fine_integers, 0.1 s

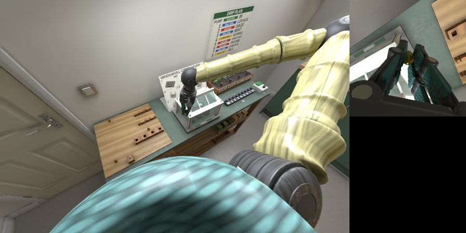R 517 -294 1097, 0 2 -100, 67 74 1, 13. Base. Head -25 53. Camera 117 -32 1666, 54 -25 -80, -42 -91 0
51741,-29384,109708,-11220,-29290,-223,1305,0,0,0,-4359,9259

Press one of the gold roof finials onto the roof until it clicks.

51950,-33088,109167,-11117,-29404,49,0,4,2,-2,-4333,9253
